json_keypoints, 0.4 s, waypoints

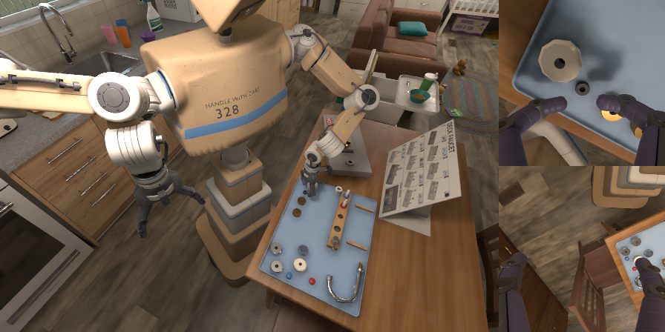R 296 -338 1163, 0 0 -100, 0 100 0, 126, tips 0 -74 146, 0 74 147. L 258 199 786, -1 0 -100, 92 -40 -1, 31, tips 0 24 130, 0 -24 130. Base. Camera 633 -340 1663, -55 36 -76, 57 82 -2
{"right": {"points": [296.3, -338.0, 1282.8, 296.1, -411.2, 1162.9, 296.0, -265.1, 1162.7], "thumb": [0.0, -74.4, 146.1], "index": [0.0, 73.7, 146.7]}, "left": {"points": [258.6, 199.0, 906.3, 281.2, 188.9, 786.1, 234.5, 209.2, 786.4], "thumb": [0.0, 23.9, 130.2], "index": [0.0, -23.7, 130.5]}, "base": [0.0, 0.0, 0.000]}

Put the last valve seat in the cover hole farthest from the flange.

{"right": {"points": [296.3, -338.0, 1282.8, 296.1, -411.2, 1163.0, 296.0, -265.1, 1162.7], "index": [0.0, 73.6, 146.8]}, "left": {"points": [258.8, 199.9, 881.0, 281.6, 189.7, 761.0, 235.2, 209.9, 761.1], "thumb": [0.0, 24.2, 129.9], "index": [0.0, -23.7, 130.4]}, "base": [-0.1, 0.2, 0.000]}
